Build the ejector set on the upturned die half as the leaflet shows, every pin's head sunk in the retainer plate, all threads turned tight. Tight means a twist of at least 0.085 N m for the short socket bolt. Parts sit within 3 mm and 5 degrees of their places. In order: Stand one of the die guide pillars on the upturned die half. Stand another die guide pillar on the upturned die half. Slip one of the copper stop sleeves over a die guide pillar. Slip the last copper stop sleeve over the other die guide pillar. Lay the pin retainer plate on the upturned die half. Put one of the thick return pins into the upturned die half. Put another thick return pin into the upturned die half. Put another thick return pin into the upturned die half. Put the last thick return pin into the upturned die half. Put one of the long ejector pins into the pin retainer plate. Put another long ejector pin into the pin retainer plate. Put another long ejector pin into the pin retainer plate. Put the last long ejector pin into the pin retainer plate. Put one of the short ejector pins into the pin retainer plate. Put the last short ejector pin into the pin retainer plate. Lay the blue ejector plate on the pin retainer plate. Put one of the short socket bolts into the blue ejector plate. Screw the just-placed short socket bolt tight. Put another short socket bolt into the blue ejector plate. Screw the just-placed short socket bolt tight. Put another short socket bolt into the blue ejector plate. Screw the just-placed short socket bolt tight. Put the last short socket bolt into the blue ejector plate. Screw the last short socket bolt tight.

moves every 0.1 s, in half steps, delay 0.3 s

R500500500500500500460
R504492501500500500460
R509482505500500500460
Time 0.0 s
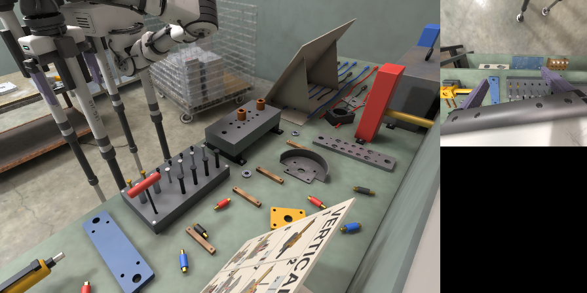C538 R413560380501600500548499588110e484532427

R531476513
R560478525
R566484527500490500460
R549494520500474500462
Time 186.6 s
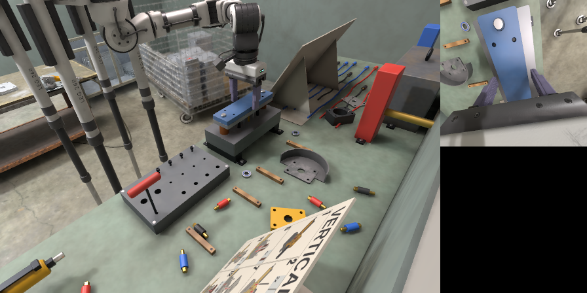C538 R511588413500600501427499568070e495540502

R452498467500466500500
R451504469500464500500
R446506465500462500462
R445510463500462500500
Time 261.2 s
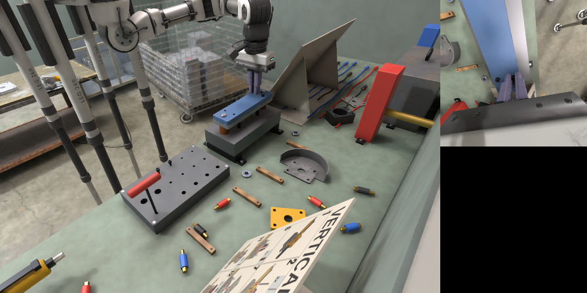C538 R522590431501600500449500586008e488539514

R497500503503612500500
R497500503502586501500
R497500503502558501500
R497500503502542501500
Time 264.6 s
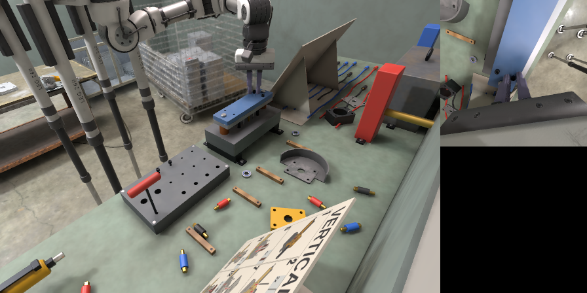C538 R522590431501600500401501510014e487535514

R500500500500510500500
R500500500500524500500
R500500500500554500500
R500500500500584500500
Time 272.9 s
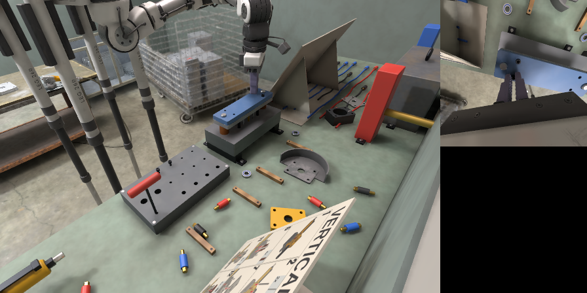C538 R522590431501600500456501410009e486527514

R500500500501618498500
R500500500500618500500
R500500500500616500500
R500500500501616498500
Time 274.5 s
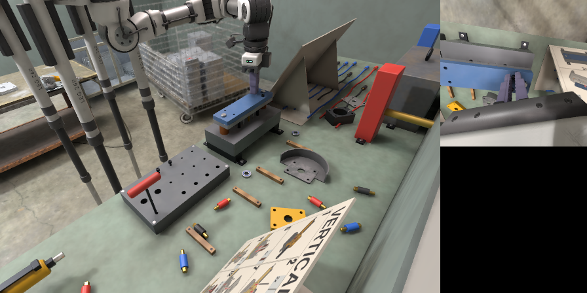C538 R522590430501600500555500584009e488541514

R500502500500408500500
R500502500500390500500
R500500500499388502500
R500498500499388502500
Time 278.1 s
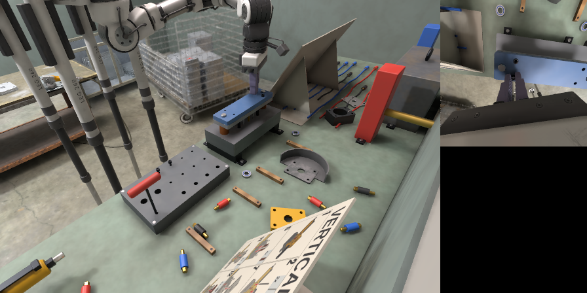C538 R522590431501600500445501417009e486529514

R500500500501612498500
R500500500500612500500
R500500500500612500500
R500500500500612500500
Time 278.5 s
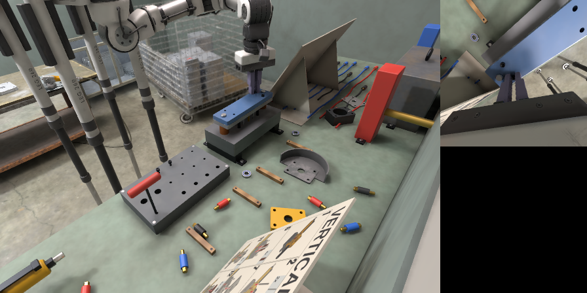C538 R522590431501600500400501490009e487533514

R500500500501612498500
R500500500501612498500
R500500500501612498500
R500500500500612500500
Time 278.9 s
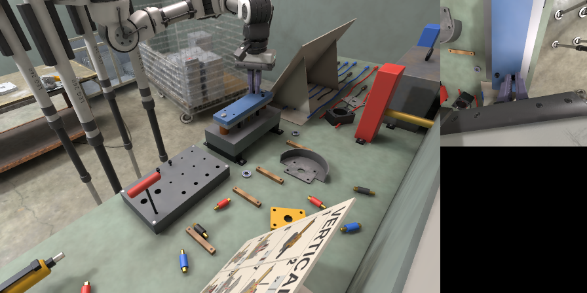C538 R522590431501600500423500563009e488536514

R500500500501612498500
R500500500501612498500
R499500502501612498500
R499500502500612500500
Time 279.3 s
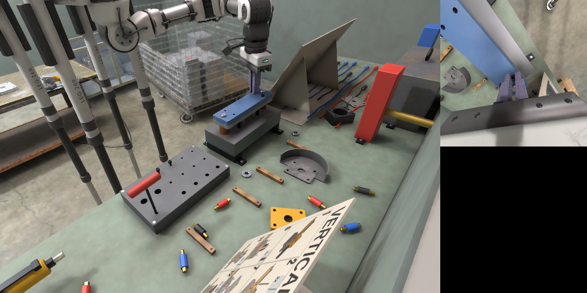C538 R522590431501600500490500600009e488539514

R499500502503606500500
R499500502503568500500
R499500502500528500500
hold
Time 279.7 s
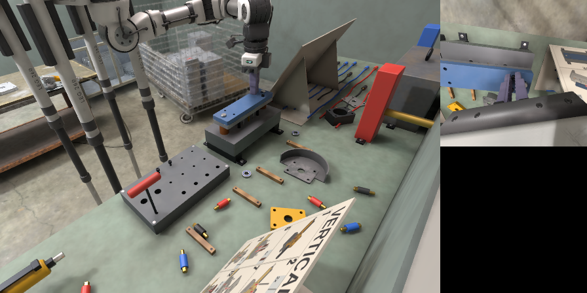C538 R522590430501600500556500583009e488541514

hold
R499500502502490501510
R499500502502474501505
R499500502500440500500
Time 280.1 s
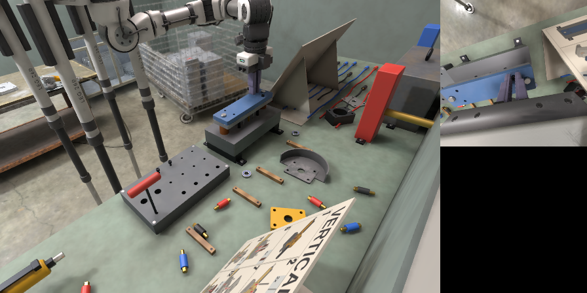C538 R522590430501600500572500569009e488542514

R499500502500408500500e499496502
R500500500499390502500
R501500498499388502500
R502500501499388502500
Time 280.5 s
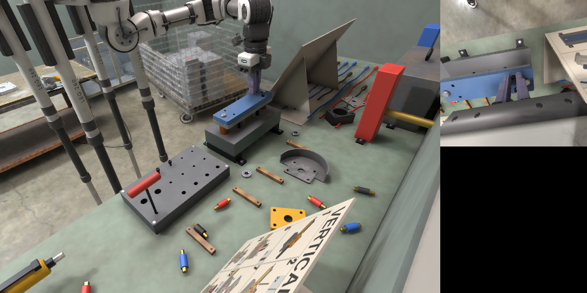C538 R521590431501600500542499591014e488540514

R500500500499388502500
R500500500499388502500
R500500500500388500500
R500500500500388500500e500488497
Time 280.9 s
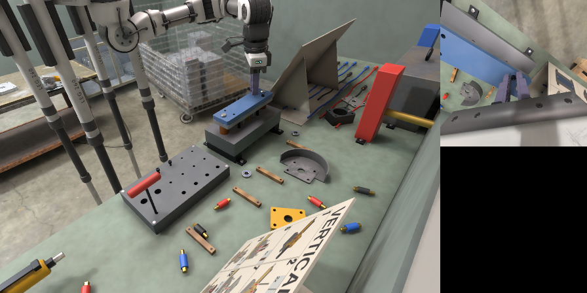C538 R522590431501600500465500594014e488538514

R500500500499388502500
R500500500499388502500
R500500500499388502500
R500500500500388500500
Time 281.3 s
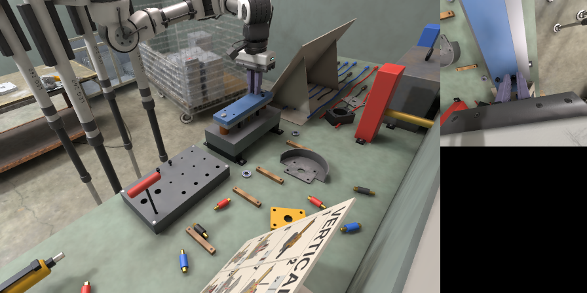C538 R522590431501600500409500541014e488535514

R500500500500388500500
R500500500500388500500e497486500
R500500500499388502500
R500500500499388502500
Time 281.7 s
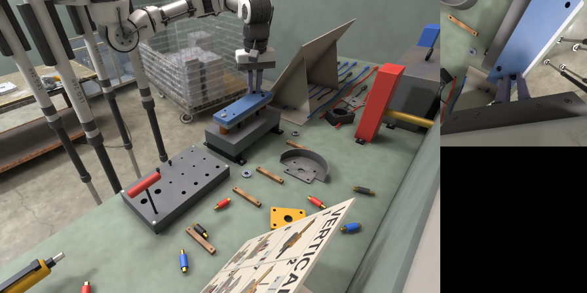C538 R522590431500600501406501465014e487531514

R500500500500388500500
R498500499500388500500
R498500499500388500500
R500500500500388500500
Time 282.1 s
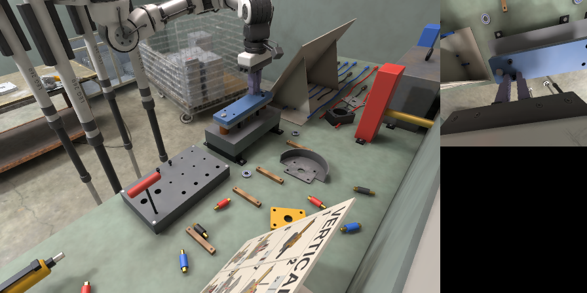C538 R522590431500600500450500413014e486528513

R500500500500388500500e494478498
R500500500500388500500
R500500500497396500486
hold
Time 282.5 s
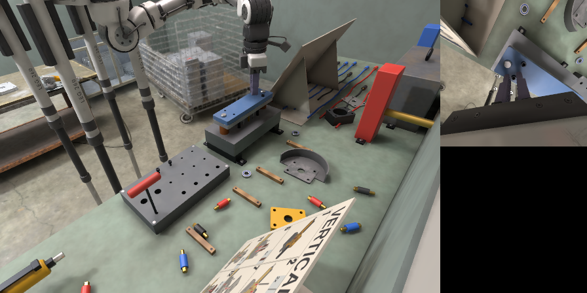C538 R522590431501600501536501407014e485523512

R500500500500496500500
R500500500502552501500
R501500498501590498500
R500500500501608498500
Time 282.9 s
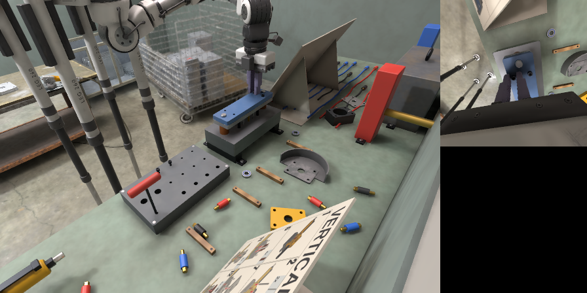C538 R522590431501600500571500430014e484520512

R500500500500612500500
R500500500500612500500
R500500500500612500500
R500500500500612500500
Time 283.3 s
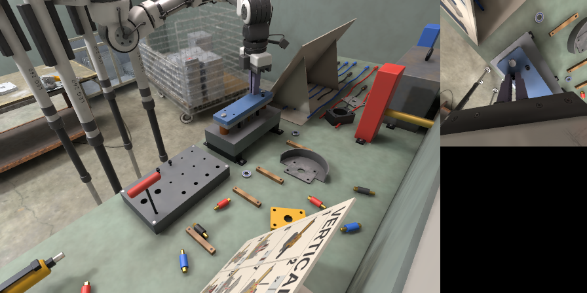C538 R522590431501600501511501401008e485524513

R500500500501612498500
R500500500501612498500
R500500500500612500500
R500500500500612500500
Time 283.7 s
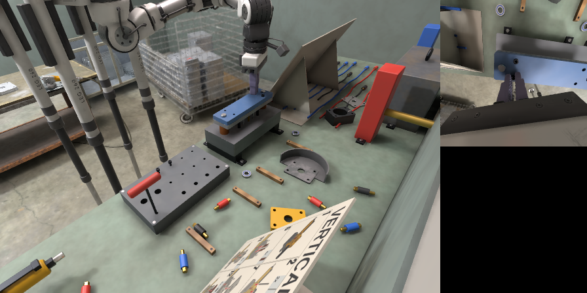C538 R522590431500600500445501417008e486529514

R500500500500612500500
R500500500501612498500
R500500500501612498500
R500500500501614498500
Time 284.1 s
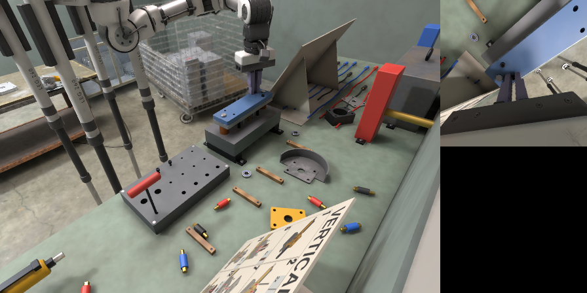C538 R522590431500600500402501480008e487533514

R500500500500614500500
R500500500500612500500
R500500500500612500500
R500500500501612498500
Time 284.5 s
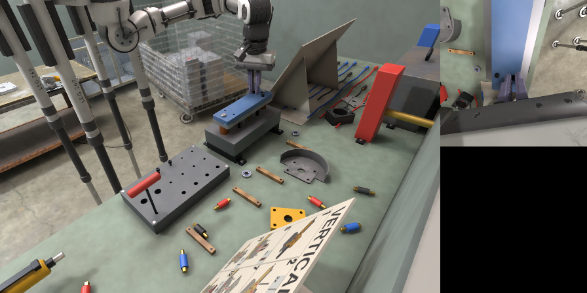C538 R522590431501600500417500556008e488536514

R500500500501612498500
R500500500501612498500
R500500500500612500500
R499500502501612498500
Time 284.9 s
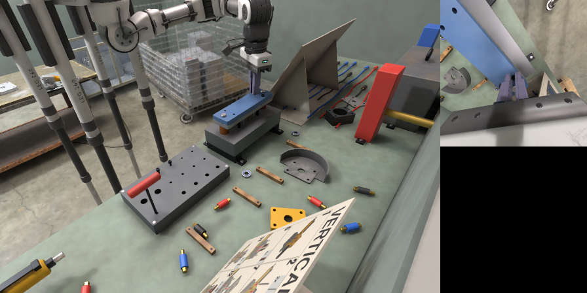C538 R522590431501600500481500598008e488539514

R499500502501602498510
R499500502500558500506
R499500502502504501500
R499500502502448501500e501500498
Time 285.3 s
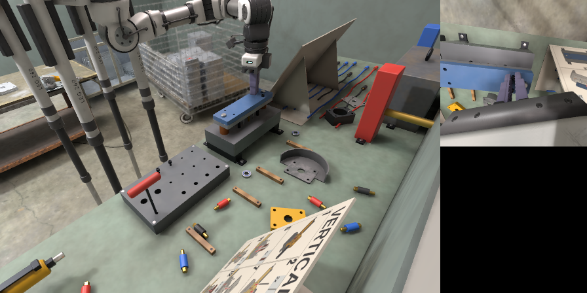C538 R522590430501600500556499583008e488541514

R499500502500410500500
R500500500500390500500
R500500500499388502500
R501500498499388502500
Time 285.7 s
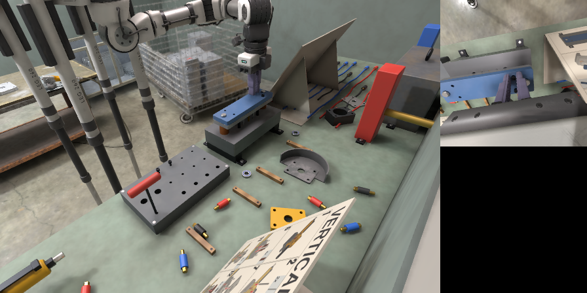C538 R521590431500600501550499586014e488541514

R500500500499388502500
R500500500500388500500
R500500500500388500500e497492503
R500500500500388500500
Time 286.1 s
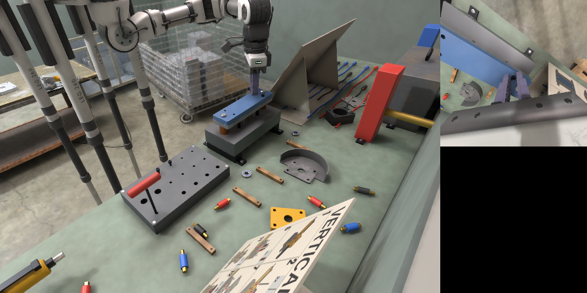C538 R522590431500600500474500597014e488538514

R500500500499388502500
R500498500499388502500
R500500500499388502500
R500500500500388500500
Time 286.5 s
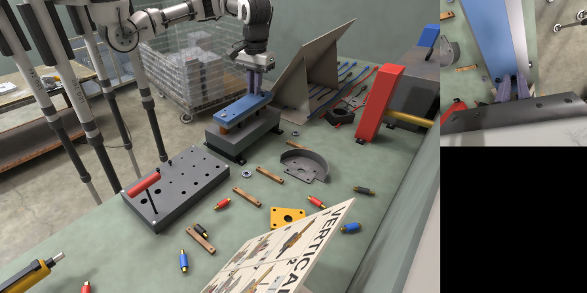C538 R522590431501600501409500541014e488536514

R500500500500388500500
R500500500500388500500e497486500
R500500500500388500500
R500500500498388499500
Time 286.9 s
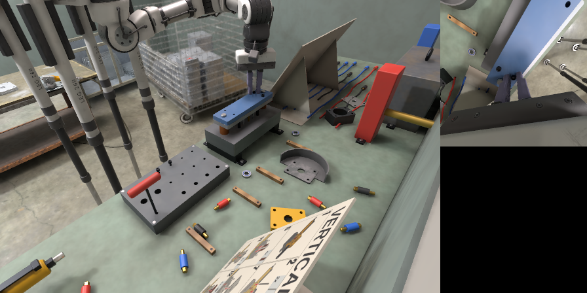C538 R522590431500600501406501465014e487532514

R500500500498388499500
R500500500499388502500
R501500498499388502500
R500500500499388502500
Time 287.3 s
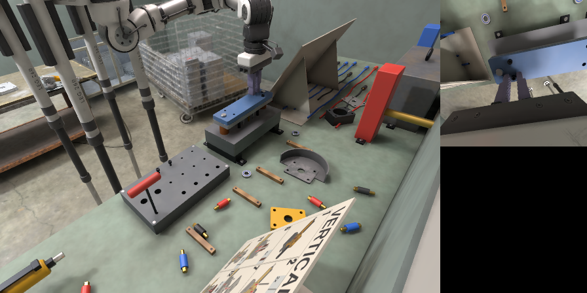C538 R522590431501600501459501409014e486528514

R500500500500388500500e495478496
R500500500500388500500
R501500498500394500500
R500500500499430502500
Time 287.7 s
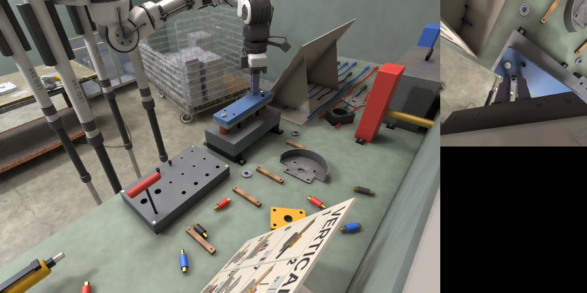C538 R522590431501600500536500407014e485523513

hold
R500500500500496500500
R500500500
hold
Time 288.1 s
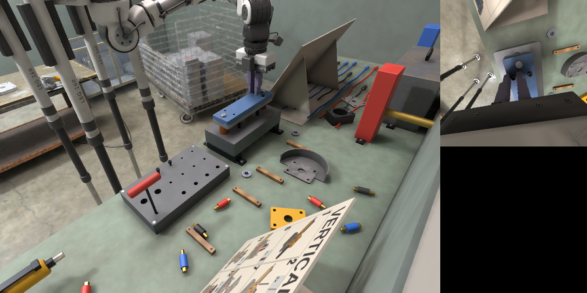C538 R522590431500600500576500435014e484520512

R500500500500502500486
R500500500500510500500
R500500500500524500500
R500500500500558500500
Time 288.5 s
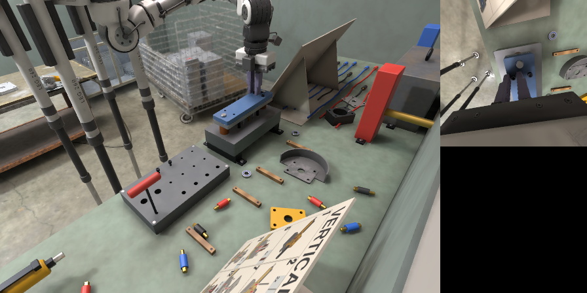C538 R522590431501600500576500435014e485520512

R500500500500590500500
R500500500500608500500
R500500500501612498500
R500500500501612498500
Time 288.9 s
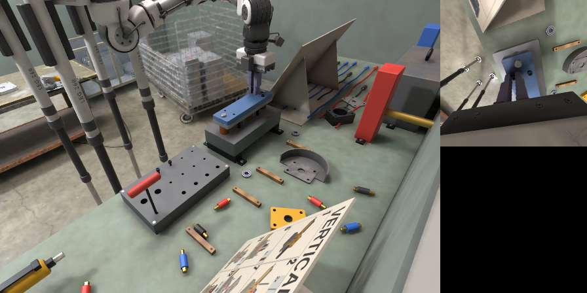C538 R522590431500600500555500417009e485523513

R500500500500612500500
R500500500500612500500
R500500500500612500500
R500500500500612500500
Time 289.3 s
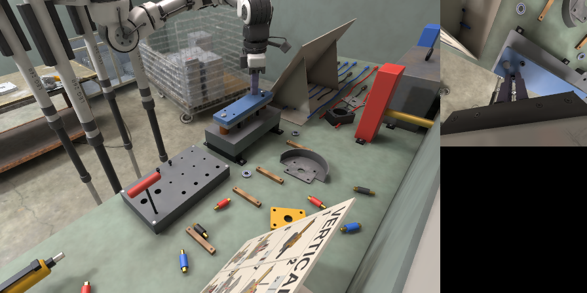C538 R522590431501600501481501402009e486527513

R500500500501612498500
R500500500501612498500
R500498500500612500500e504524501
R500498500500612500500
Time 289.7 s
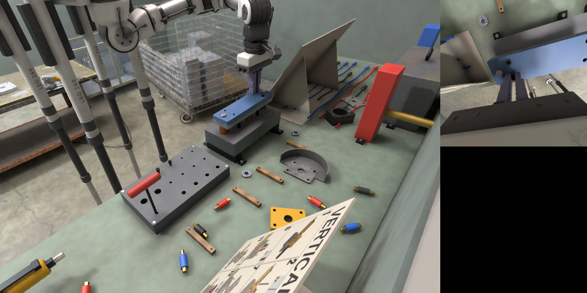C538 R522590431500600500417500444009e487531514

R500498500500612500500
R500498500501612498500
R500498500501612498500
R500498500500614500500
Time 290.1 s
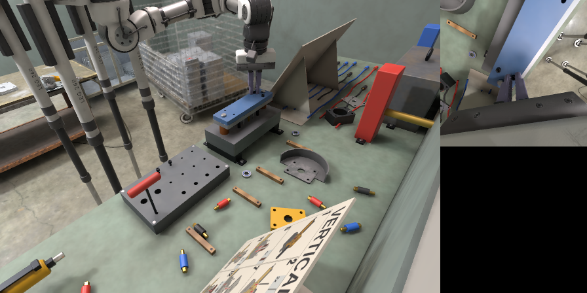C538 R522590431500600500404500529009e488536514

R500498500500614500500
R500498500500612500500
R500498500501612498500
R500498500500612497500
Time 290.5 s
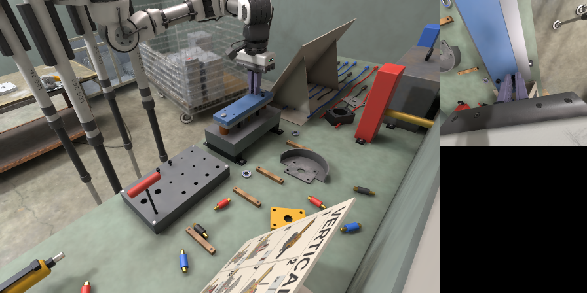C538 R522590431500600500454500589009e488538514

R500498500498608499500
R500498500500582500500
R499498502500556500500
R499498502500540500500
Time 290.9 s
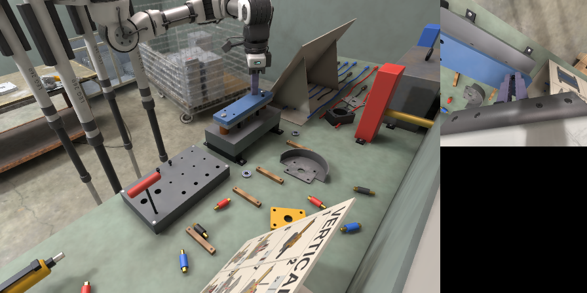C538 R522590430501600500529500596009e488541514

R499498502500538500500
R500498500501538498500
R500498500501534498500
R500498500500522500500
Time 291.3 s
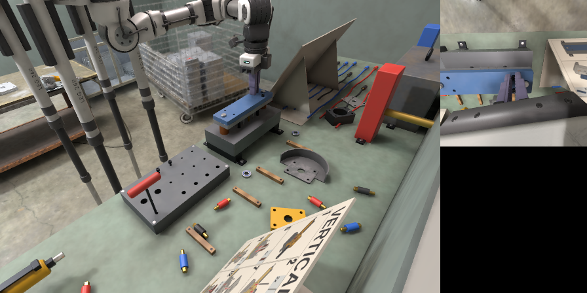C538 R522590430500600500560500580009e488542514

hold
hold
hold
hold
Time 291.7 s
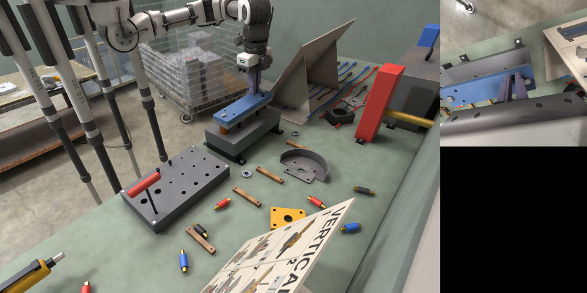C538 R522590430501600500572499569009e488542514

hold
hold
R500496503
hold
hold
R500500500
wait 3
R500498500500490500510
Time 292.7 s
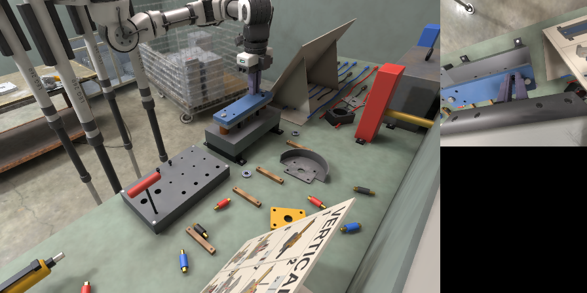C538 R522590430500600500572500569009e488542514

R500496503500476500505
R500496503500446500500
R500496503500416500500
R500500500500400500500
R498502499499396502500
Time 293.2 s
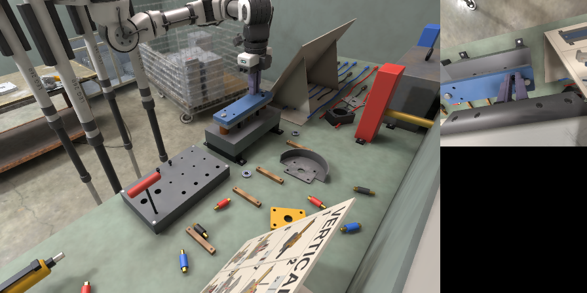C538 R522590431501600500552499586014e488541514

R498500499499396502500
R500500500499396502500
R500500500500398500500
R500500500500398500500e499494502
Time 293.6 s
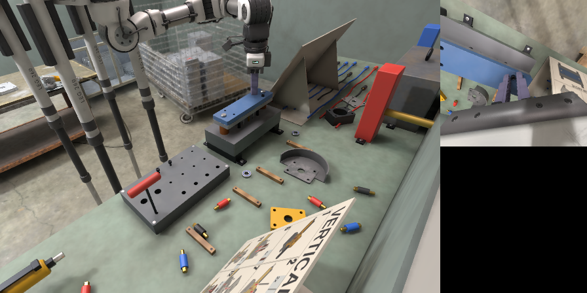C538 R522590431501600500491500600014e488539514

R500498500499396502500
R500500500499396502500
R500500500500396500500
R500500500500404500500
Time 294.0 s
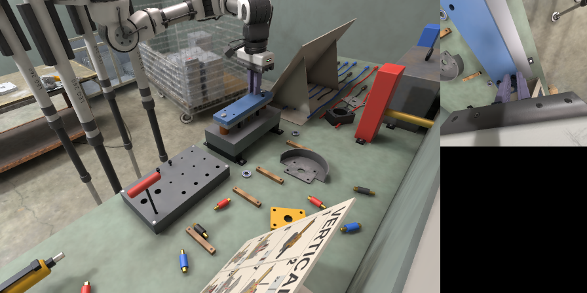C538 R522590431500600500421500561014e488537514

R500500500500438500500
R500500500500474500500
hold
hold
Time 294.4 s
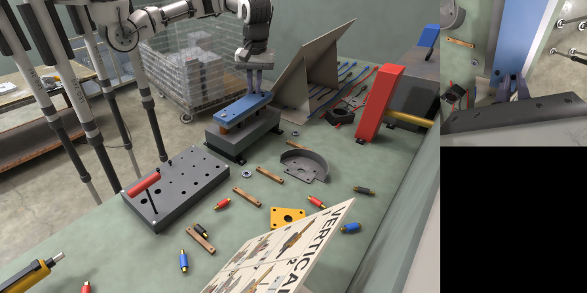C538 R522590431501600501401501511014e487534514

hold
hold
R500502500
hold
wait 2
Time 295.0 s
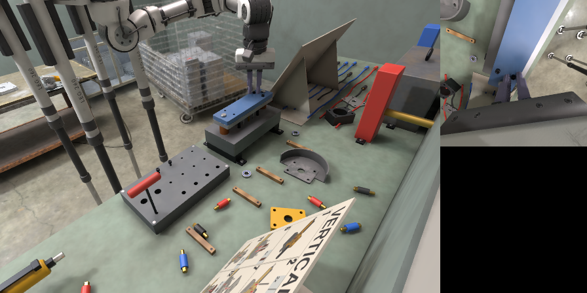C538 R522590431501600501401501511014e487533514

R500500500500510500486
R500500500500524500500
R500500500500554500500
R502500501500584500500
R502500501500600500500
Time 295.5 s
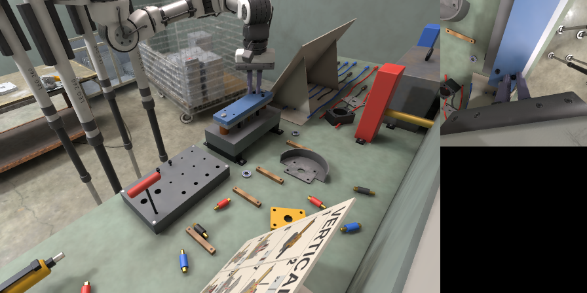C538 R522590431501600501402501518014e487534514

R500500500500602500500
R500500500501602498500
R500500500501604498500
R500500500501604498500
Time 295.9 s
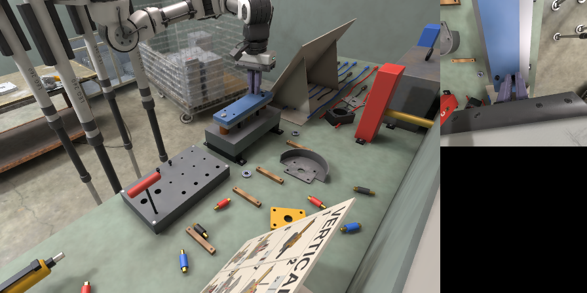C538 R522590431500600500432500573009e488537514

R500500500500604500500
R499500502500604500500
R499500502501598498500
R500500500500496500500
